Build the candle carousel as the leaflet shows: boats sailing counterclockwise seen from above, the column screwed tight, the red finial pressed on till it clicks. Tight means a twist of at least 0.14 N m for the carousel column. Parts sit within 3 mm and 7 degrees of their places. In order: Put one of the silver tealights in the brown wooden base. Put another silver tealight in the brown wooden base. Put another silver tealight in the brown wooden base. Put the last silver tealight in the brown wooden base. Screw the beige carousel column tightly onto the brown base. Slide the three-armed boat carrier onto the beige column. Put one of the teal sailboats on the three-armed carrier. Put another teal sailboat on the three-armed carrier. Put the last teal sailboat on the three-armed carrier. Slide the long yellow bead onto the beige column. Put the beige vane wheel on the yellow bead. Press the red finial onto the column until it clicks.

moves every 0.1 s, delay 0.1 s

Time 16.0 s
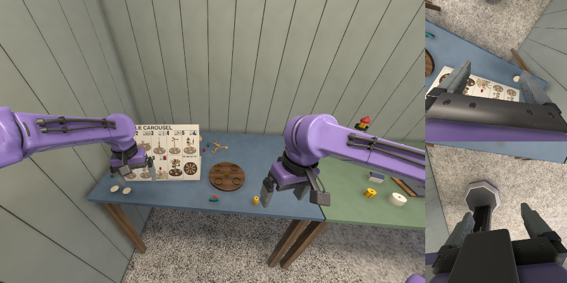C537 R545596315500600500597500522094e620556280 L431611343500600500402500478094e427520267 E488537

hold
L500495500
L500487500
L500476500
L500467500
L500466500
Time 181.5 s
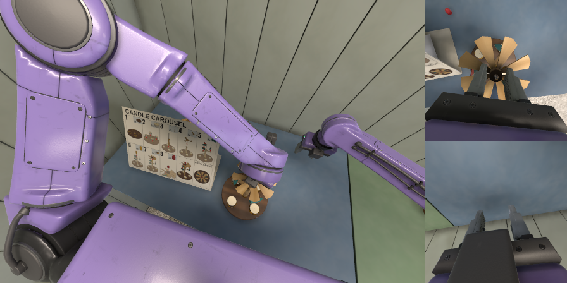C556 R590636332510596524407500538048e626581246 L533622302518596523580499440036e459519304 E517556

R479506509498500501500 L496477504500500500504
R466511514496500501500 L485469516
R454514519495500502497e479509540 L474467529500500500503
R447516522495500502500e473512544 L465468539
R444517523495500502500e468511545 L461470543499500500503
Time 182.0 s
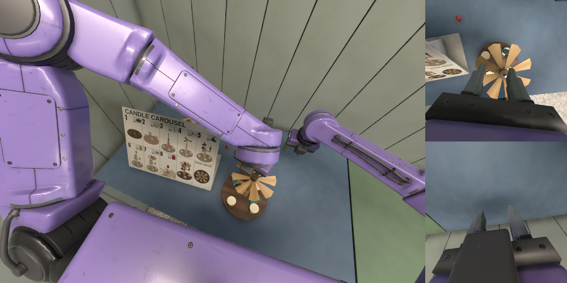C556 R577640338508598520407500538045e622582256 L528612308518596523580499440043e448516305 E517556

R444517523495500502500e464510544 L460473544
R445517522495500502497e461509542 L459475545500500501500
R445518522496500502500e458509539 L459480546
R445517523496500502500e455510535 L458485548501500501503
R445517523496500503500e451509533 L456491549
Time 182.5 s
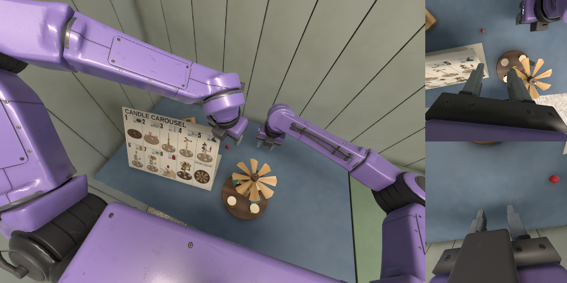C556 R553648347505599512408500538042e606587275 L510600327518596523580499440049e424518304 E517556

R444517523495500503500e447508530 L455496549
R444517523495500503500e443508526 L455500550
R445517523496500502500e438508523 L456504549
R446518522496500502500e432507519 L457506549
R450520521496500502500e430505512 L458508546
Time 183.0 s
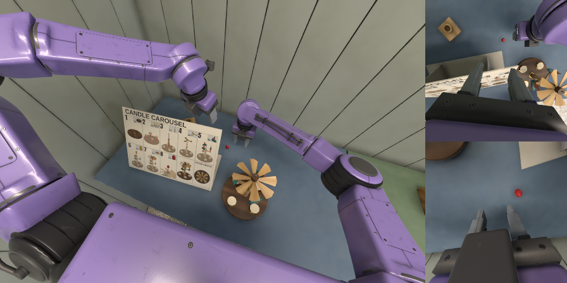C556 R529655357502600503408500538042e581590288 L491599348518596523580499440049e408525303 E517556

R463522515e443506506 L464509539
R479522508 L473508530
R493516503 L485505517
R500509501 L494501508
hold
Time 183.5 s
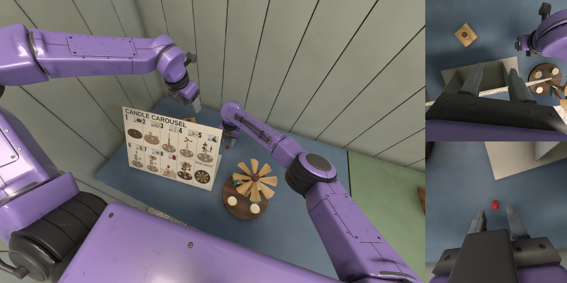C556 R517664362500600500408501538042e559593291 L479602362518596523580499440049e402531303 E517556

hold
L500500500
R500502500
R501512501
R502523501
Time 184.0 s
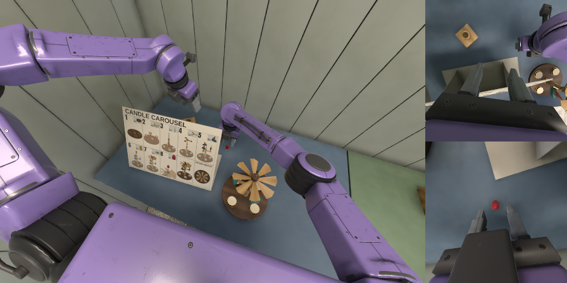C556 R517665362500600500408500538042e559593291 L478602363518596523580500440049e401531303 E517556

R501529501
R500529500
R500520500 L499500500
hold
hold
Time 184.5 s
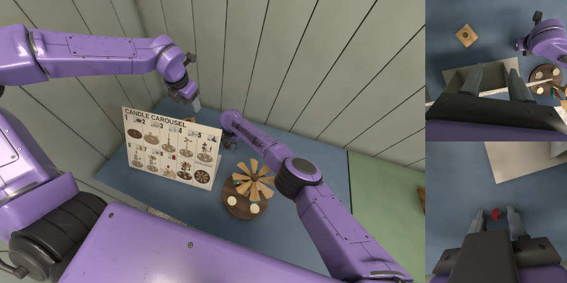C556 R517675362500600500408500538042e552596290 L478602363518596523580500440049e401531303 E517556

R500500500500500500460
R500500500500500500460
R500500500500500500465
hold
hold
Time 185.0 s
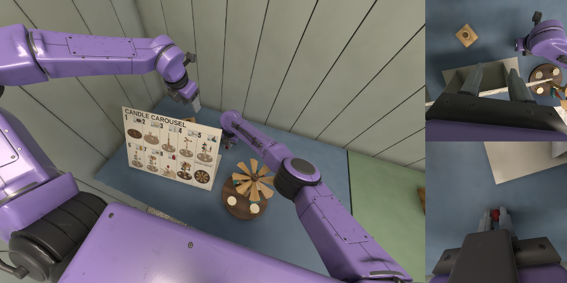C556 R517676362500600500408500538017e552596290 L478602363518596523580500440049e401531303 E517556

hold
R500487500
R500472500
R502454497e533487504
R506443492e539484504
R511437486e545481502
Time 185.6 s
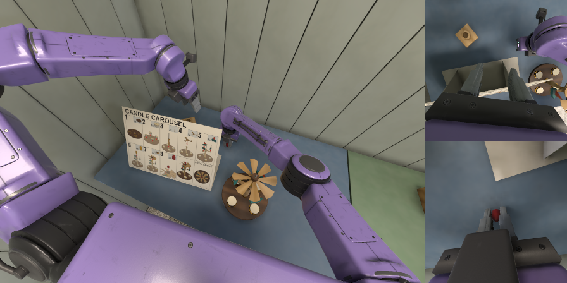C556 R517668362500600501408500538017e558594291 L478602363518596523580500440049e401531303 E517556

R515436481e546477500
R519440474e549475496
R522443469e549475492
R526448464e549475488
R527451460e549475483
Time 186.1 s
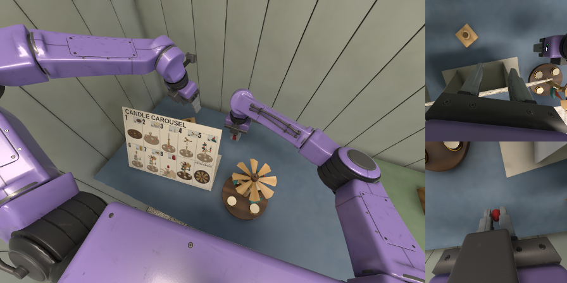C556 R523641354500600502408499538017e580585290 L478603363518596523580500440049e401531303 E517556

R526454456498500500500e545475481
R523457451
R518462446
R512467442
R504474438e529479477
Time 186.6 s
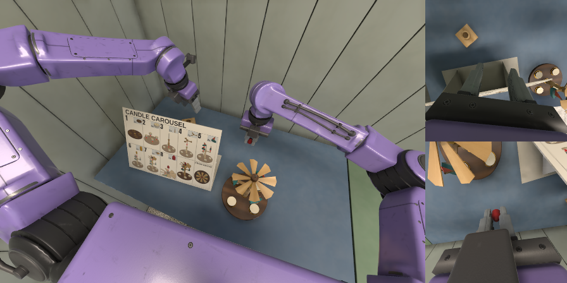C556 R534622334500600502408499538017e600574282 L478603363518596523580500440049e401531304 E517556

R497481435e522483480
R491487433e516487484
R488491436
R489499449
R492506465
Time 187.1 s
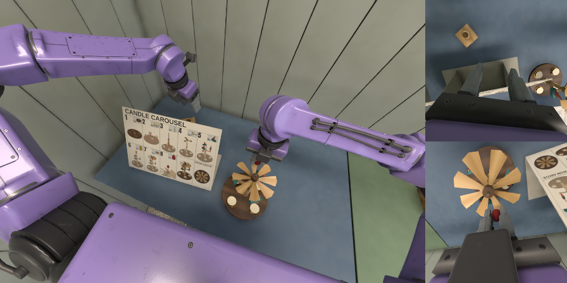C556 R533613307500600501408499538017e610565273 L478602363518596523580500440049e401531303 E517556

R496507482
R499505493
hold
hold
hold
